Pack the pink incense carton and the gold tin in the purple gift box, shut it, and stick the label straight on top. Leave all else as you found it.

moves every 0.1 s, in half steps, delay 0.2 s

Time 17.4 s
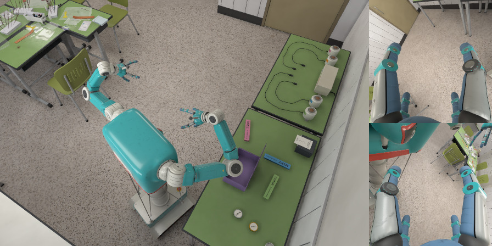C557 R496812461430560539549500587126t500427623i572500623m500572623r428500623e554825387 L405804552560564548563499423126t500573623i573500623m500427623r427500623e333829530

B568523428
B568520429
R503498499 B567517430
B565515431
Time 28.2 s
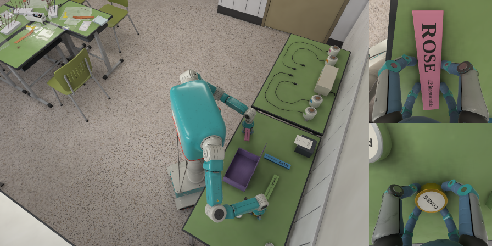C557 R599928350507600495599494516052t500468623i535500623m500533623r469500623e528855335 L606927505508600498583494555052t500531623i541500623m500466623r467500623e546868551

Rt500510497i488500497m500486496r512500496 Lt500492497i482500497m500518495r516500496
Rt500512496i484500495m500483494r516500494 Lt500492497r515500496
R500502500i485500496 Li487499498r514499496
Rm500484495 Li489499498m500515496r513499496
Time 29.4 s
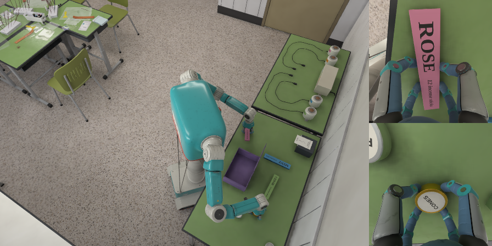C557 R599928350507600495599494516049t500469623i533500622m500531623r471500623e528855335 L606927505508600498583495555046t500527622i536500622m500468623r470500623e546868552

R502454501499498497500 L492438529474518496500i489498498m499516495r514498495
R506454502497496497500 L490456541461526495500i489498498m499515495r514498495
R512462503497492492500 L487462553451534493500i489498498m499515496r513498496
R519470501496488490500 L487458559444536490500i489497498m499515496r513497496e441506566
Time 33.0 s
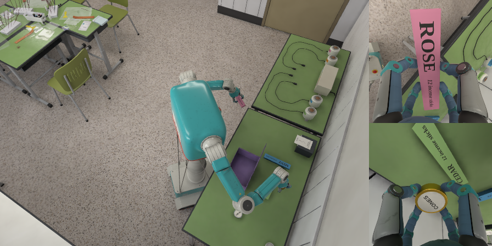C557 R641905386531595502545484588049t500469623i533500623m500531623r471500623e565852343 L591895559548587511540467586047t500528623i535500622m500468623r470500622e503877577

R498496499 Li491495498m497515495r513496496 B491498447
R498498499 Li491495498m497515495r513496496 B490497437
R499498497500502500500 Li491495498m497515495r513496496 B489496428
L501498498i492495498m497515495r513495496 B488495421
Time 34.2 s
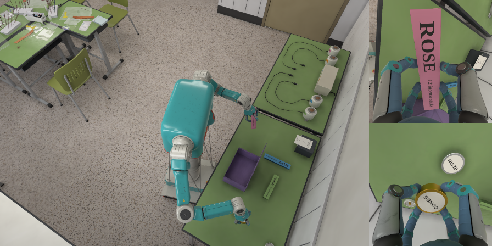C557 R573904335528595486582484555049t500469623i533500623m500531623r471500623e482852334 L613894511547587487576467556047t500528623i536500622m500468623r470500622e547877567

Lt500496499i492495498m496515495r513495496 B488479427
Li492495498m496515495r513495496 B489477438
R502498501 Li492495498m496515495r513495496 B490476449
L499498502i492495498m496515495r513495496 B492474460
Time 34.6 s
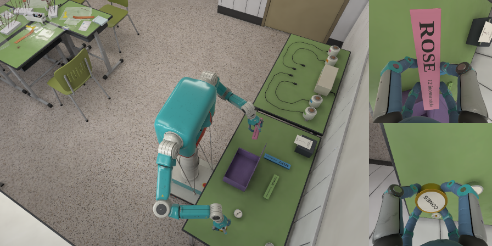C557 R541904324525595481591484537049t500469623i533500623m500531623r471500623e453852342 L616894488544587478586467539047t500528623i536500622m500468623r470500622e563877557

Li493495499m496515495r513495496 B494473471
R500498500 Li493495499m496515495r513495496
R502496501 L499498502i493495499m496515495r513495496
R499496502 Li492495498m495515495r513495496
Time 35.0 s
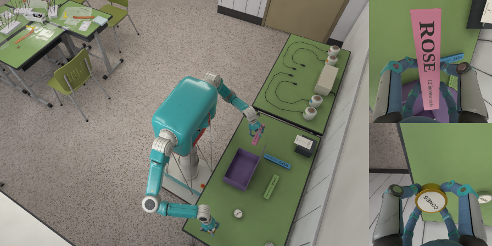C557 R523905321522595478595484527049t500469623i533500623m500531623r471500623e440852347 L615894476541587473590467529047t500528623i535500622m500468623r470500622e569877552

R499496502 Li492495498m495515495r513495496
Li493495498m495515495r513495496
Li493495498m495515495r513495496
Li493495498m495515495r513495496
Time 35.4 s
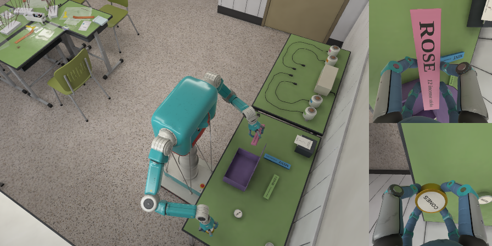C557 R522904322522595478595484526049t500469623i533500623m500531623r471500623e439852348 L615894476541587472590467529047t500528623i536500622m500468623r470500622e569877552

Li493495499m495515495r513495496
Li493495499m495515495r513495496
Li493495499m495515495r513495496
R503498508499500497500 Li493495498m495515495r512495496 B500500500
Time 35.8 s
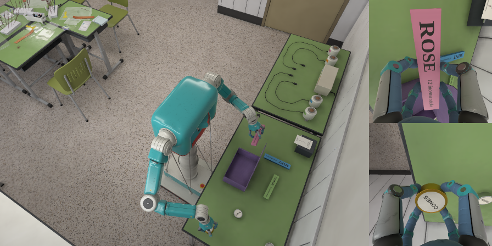C557 R521904321522595478595484525049t500469623i533500623m500531623r471500623e438852349 L615894475540587472590467528047t500528623i536500622m500468623r470500622e569877552

R511496531497500492500 Li493495498m495515495r512495496
R518496557495500487500 Li493495498m495515495r512495496
R534498581492498482500 L498496504i493495499m495515495r513495497
R545498592490498481500 L500498504i493495499m495515495r513495497
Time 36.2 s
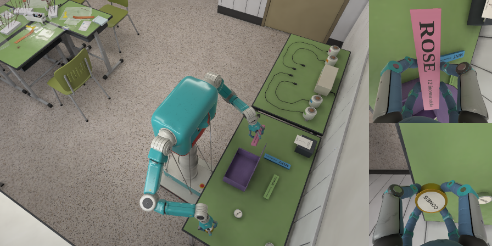C557 R521905323523595477595483525049t500469623i533500623m500531623r471500623e437853350 L615895474540587472590467528047t500528623i536500622m500468623r470500622e570877551

R547498597492498482500 Li493495499m495515495r513495496
R549496598494498483500 Li493495499m495515495r513495496
R552498595495498485500t500511497m501485496 Li493495499m495515495r513495496
R557496592497498490500 Li493495499m495515495r513495496
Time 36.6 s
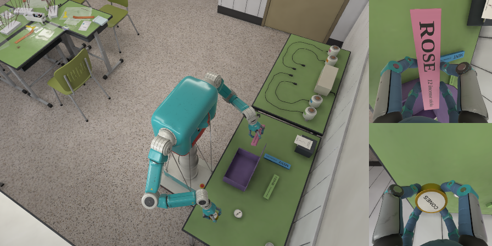C557 R531904343537588472591470528049t500469623i533500623m500531623r471500623e438861356 L615894475540587472590467528047t500528623i536500622m500468623r470500623e570877552

R560496591 Li493495499m495515495r513495496
R561496590502498501500m501484495 Li493495499m495515495r513495496
R562496586506498507500 L498498499i493495498m495515495r513495495
R567496584509498510500m501484495 Li493495498m495515495r513495496
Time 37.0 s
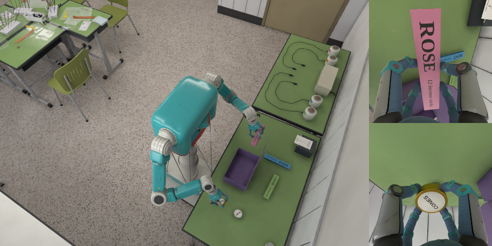C557 R544903363544585471588464530049t500469623i533500623m500531623r471500623e450871363 L615894475540587472590467528047t500528623i536500622m500468623r470500623e569877552

R573496581511498515500m501484495 L501498498i493495498m495515495r513495496
R573494580514498519500m501484495 Li493495498m495515495r513495496
R577494577514498523500m501484495 Li493495499m495515495r513495496
R578494573515500526500m501484495 Li493495499m495515495r513495496
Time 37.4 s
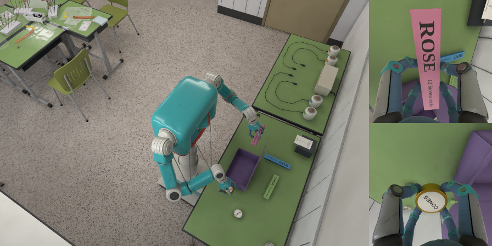C557 R558903382538589476590469529049t500469623i533500623m500531623r471500623e472875371 L615895475540587472590467528047t500528623i536500622m500468623r470500622e569877552

R582494570517500526500m501484495 Li493495499m495515495r513495496
R571498559516498524500m501484495 Li493495498m495515495r513495496
R546510540511498515500m501484495 Li493495498m495515495r513495496
R522516520508500507500m501484495 Li493495498m495515495r513495496
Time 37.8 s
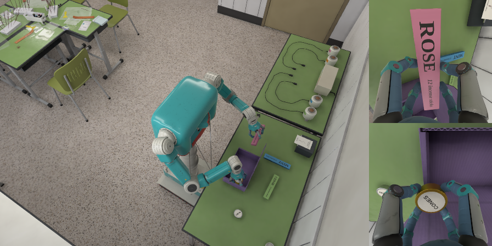C557 R576903398521597487595483527049t500469623i533500623m500531623r471500623e498870382 L615895475540587472590467528047t500528623i536500622m500468623r470500622e569877552

R506508507503500503500m501484495 Li493495499m495515495r513495496
R500500500m501484495 L498496499i493495499m495515495r513495496
Rm501484495 Li493495499m495515495r513495496
Rm501484495 Li493495499m495515495r513495496
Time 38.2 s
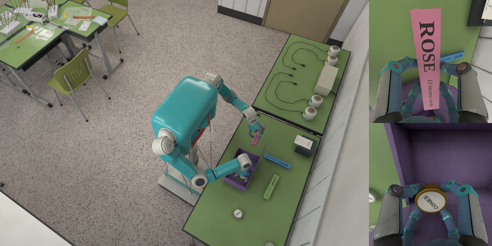C557 R582905404512599493596490527049t500469623i533500623m500531623r471500623e507865387 L615895475540587472590467528047t500528623i536500622m500468623r470500622e569877552

Ri485499496m501484495 Li493495498m495515495r513495496
R500498500m501484495 Li493495498m495515495r513495496
R501514503m501484495 Li493495498m495515495r513495496
R501534507m501484495 Li493495499m495515495r513495496
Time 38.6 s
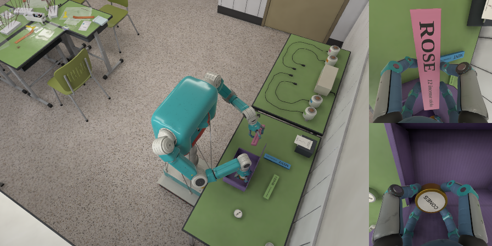C557 R582905404513599493596490527049t500469623i533500623m500531623r471500623e507866387 L615894475540587472590467528047t500528623i536500622m500468623r470500622e569877551

R501554507m501484495 Li493495499m495515495r513495496
R502566505501502498500m501484495 Li493495499m495515495r513495496
R499564502m501484495 Li493495498m495515495r513495496
R497552501m501484495 Li493495498m495515495r513495496
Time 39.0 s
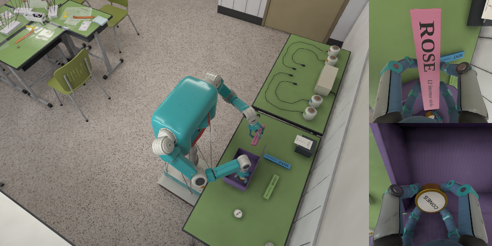C557 R583913405513599493596490527049t500469623i533500623m500531623r471500623e506867389 L615894475540587472590467528047t500528623i536500622m500468623r470500622e569877551

R499538502m502484495 Li493495498m495515495r513495496
R499526502t500509497i487500496m501487496r512500496 Li493495499m495515495r513495496
R498514499t500504499i494500499m501494499r505500499 Li493495499m495515495r513495496
R498506499t500499500i501500500m500501500r499500500 Li493495499m495515495r513495496
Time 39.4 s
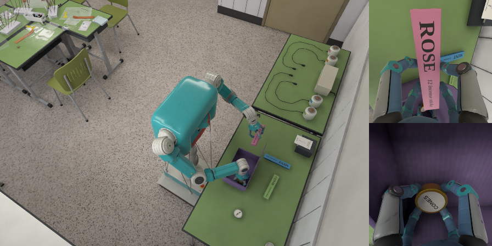C557 R583925405513599493596489526049t500469623i533500623m500531623r471500623e505869392 L615894475540587472590467528047t500528623i536500622m500468623r470500622e569877551

Rt500498500i502500500m500502500r498500500 Li493495499m495515495r513495496
Rt500496501i504500501m500503500r498500500 Li493495499m495515496r513495496
Rt500495501i505500501m500503500r497500500 Li493495498m495515495r513495496
R498504499498500499500 Li493495498m495515495r513495496
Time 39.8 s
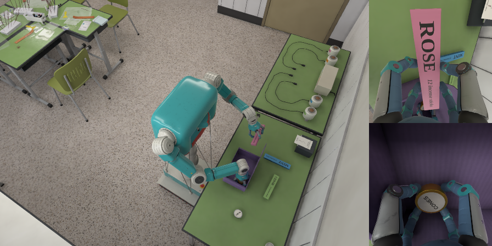C557 R583926405513599493596489526052t500468622i534500622m500533623r468500623e505869392 L615894475540587472590467528047t500528623i536500622m500468623r470500622e569877552

Rt500495501i506500501 Li493495498m495515495r513495496
Rt500494501i506500501 Li493495499m495515495r513495496
Rt500494501i507500501 Li493495499m495515495r513495496
Rt500493501i507500501 Li493495499m495515495r513495496
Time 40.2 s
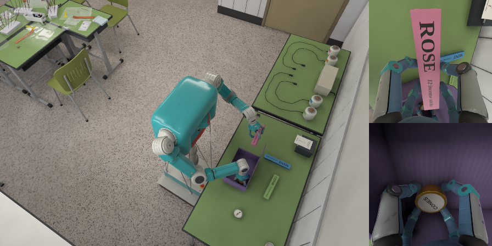C557 R583926405513599493596489527056t500467622i535500622m500536623r466500623e506869392 L615894475540587472590467528047t500528623i536500622m500468623r470500622e569877552

Ri508500501 Li493495498m495515495r513495496
R494506500t500493501i508500501 Li493495498m495515495r513495496
R494506500i508500501 Li493495498m495515495r513495496
Li493495499m495515495r513495496
